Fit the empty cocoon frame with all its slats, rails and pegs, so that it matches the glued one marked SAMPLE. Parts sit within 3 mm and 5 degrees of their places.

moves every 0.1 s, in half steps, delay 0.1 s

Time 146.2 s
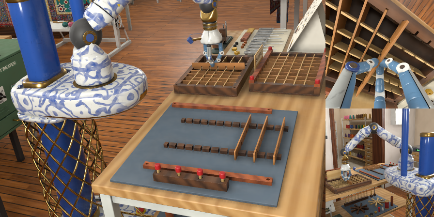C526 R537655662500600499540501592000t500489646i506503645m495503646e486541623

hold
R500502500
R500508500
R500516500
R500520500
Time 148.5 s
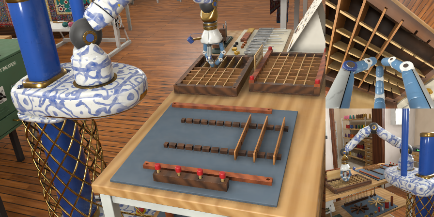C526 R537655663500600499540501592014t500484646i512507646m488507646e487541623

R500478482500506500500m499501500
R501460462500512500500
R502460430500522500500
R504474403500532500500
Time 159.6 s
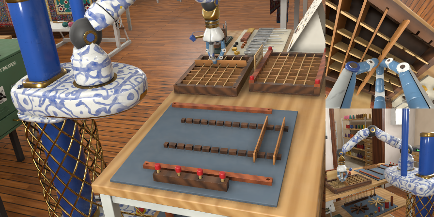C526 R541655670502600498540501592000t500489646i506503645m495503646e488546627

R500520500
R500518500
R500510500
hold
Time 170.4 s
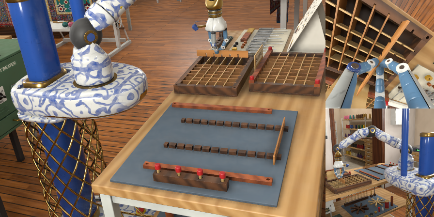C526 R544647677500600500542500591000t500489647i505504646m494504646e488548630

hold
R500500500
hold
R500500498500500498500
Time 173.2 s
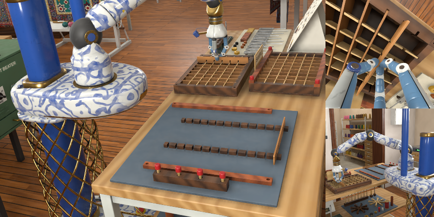C526 R544655679498600495539505592000t500489647i505504646m494504646e490555634

hold
hold
R500508500
R500516500
R500522500
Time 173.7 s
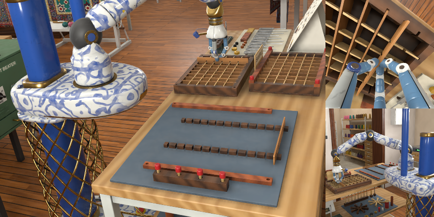C526 R544656679498600495539505592000t500489647i505504646m494504646e490556634

R500520500
R500512500
hold
hold
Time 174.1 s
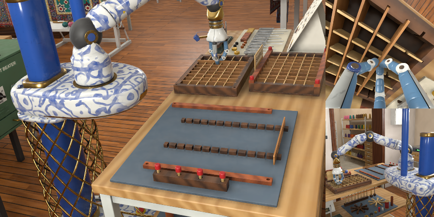C526 R544659679498600496539505592000t500489647i505504645m494504646e491558634

Rt500509496i491494494m510494494
R500500502t500501500i499500500m501500500
R500498502t500499500i501500500m499500500
R500496504t500499500i502501500m499501500
R500494504t500499499m498501499
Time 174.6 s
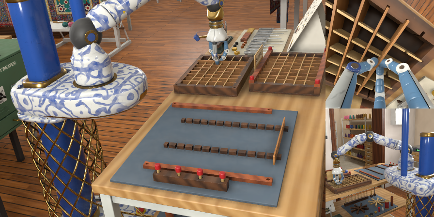C526 R544659679498600495539505592003t500487648i506504646m493504646e491558634

R500490502t500498499i503502500
R500482500t500497498i506503500m495503500
R500478498t500497499i506503501
R500486498t500498500
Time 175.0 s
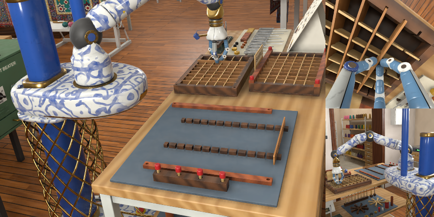C526 R545656679498600496539505592011t500484647i510506646m490506646e490556634

Rt500501500
Ri502500500m499501500
Ri501500500
R500494496
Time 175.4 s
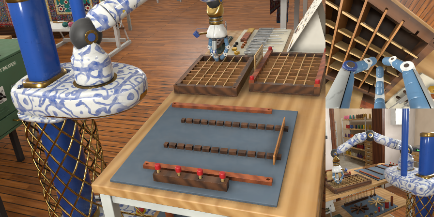C526 R545655679498600495539505592015t500484646i513508646m487508646e490556634

R503476484500504500500
R505460463500510500500
R508462435500518498500
R512472411500524498500
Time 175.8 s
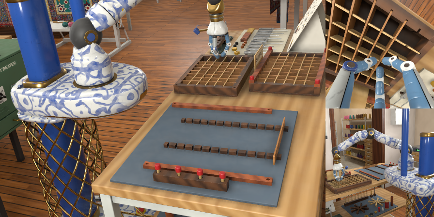C526 R545650674498600496544505590015t500484646i513508646m487508646e489552631

R515484396502528498500
R517494390502530500500
R517498390500530500500
R517500390500530500500
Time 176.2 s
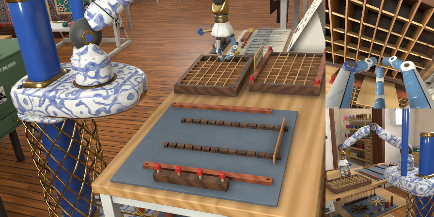C526 R549647650499600497563503577015t500484646i513508646m487508646e489541618

R517500390500530498500
R516500388500530498500
R517500390500528498500
R517498390500530498500
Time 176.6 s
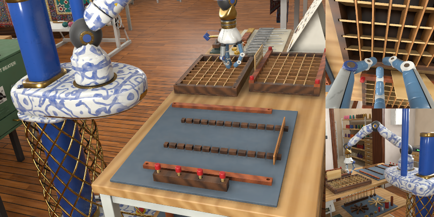C526 R552647629500600497577502564015t500484646i513508646m487508646e489537610

R517498390500530498500
R516500388500530498500
R517500390500530498500
R517500390500530498500
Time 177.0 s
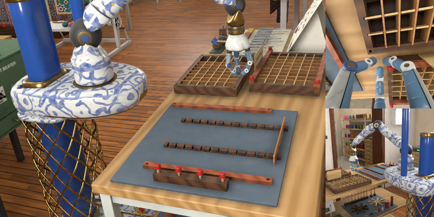C526 R556647606501600498589500545015t500484646i513508646m487508646e489536599

R517500390500528498500
R517500390500530498500
R515500390502530498500
R515498390502530498500
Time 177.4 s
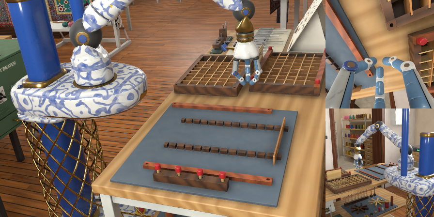C526 R560647580502600498597499522015t500484646i513508646m487508646e491538587

R515498390500530498500
R517500390500530498500
R517500390500530498500
R516500388500530496500
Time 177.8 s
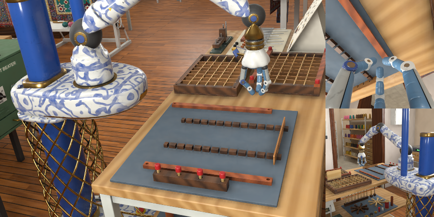C526 R563647560502600498600498503015t500484646i513508646m487508646e492541579

R517498390500528496500
R517498390500530498500
R517500390500530498500
R517504392500530496500
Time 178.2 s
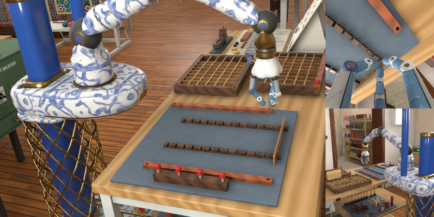C526 R567647534503600498598497479015t500484646i513508646m487508646e495553566

R514510402500526496500
R513516415500522496500
R509526439498516498500
R505534461498510498500
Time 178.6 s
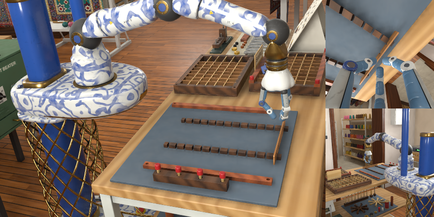C526 R569650516504600498593496463015t500484646i513508646m487508646e497568557

R505524484
R501508494500502498500
hold
hold
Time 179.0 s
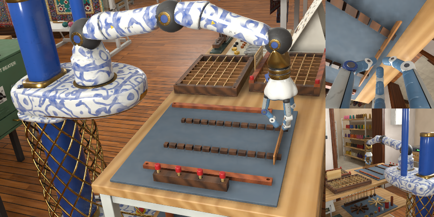C526 R569654514504600497592495461015t500484646i513508646m487508646e497572555

R502514500
R502530500
R500534500
R500528500
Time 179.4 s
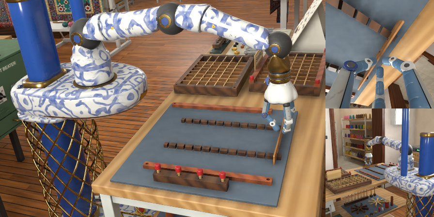C526 R570658514504600497592495461015t500484646i513508646m487508646e498574555

R500518500
hold
hold
Rt500502500i498499500m501499500
Rt500505500i496498500m503498500
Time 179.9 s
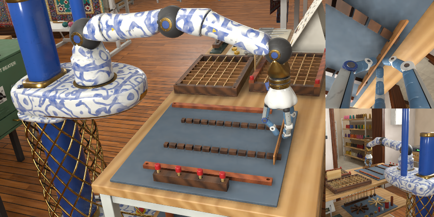C526 R570661514505600497592495461015t500484646i513508646m487508646e498577555

hold
Rt500505500i496498500m504498500
Rt500499500i496497500m504498500
Rt500499500i496497500m504497500
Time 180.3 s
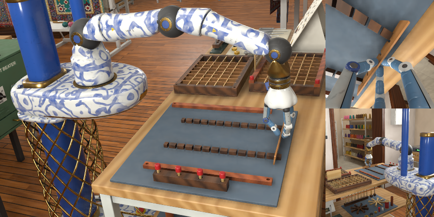C526 R570661514505600497592495461008t500488647i510506647m490507646e498577555

Ri495497499m504497500
Ri495497499m504497500
Rt500502499i498499499m501499499
Rt500508496i491495494m508495494
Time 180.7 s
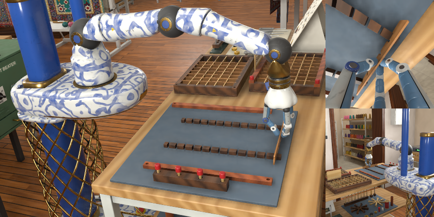C526 R570661514505600497592495461004t500486647i507504647m493504647e498577555

Rt500514493i484491489m515491489
Rt500517491i480488485m520489486
hold
hold
R500478500m518490487
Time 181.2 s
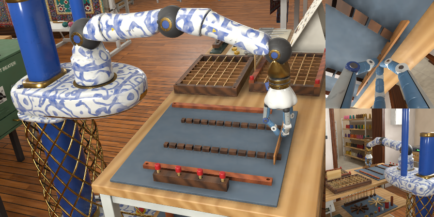C526 R570661514505600497592495461000t500488646i505503646m494503646e498577555

R500454502
R497434510500498500500
R494428523500494500500
R486438551500488502500
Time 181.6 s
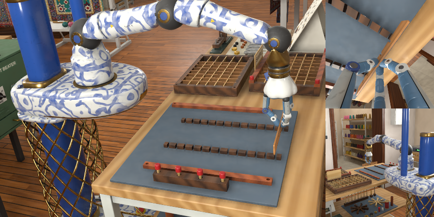C526 R569649516505600497593494463000t500489646i505503646m494503646e497566557

R481458580500480502500
R477478600500476502500
R475490607500474502500
R475496611500474502500
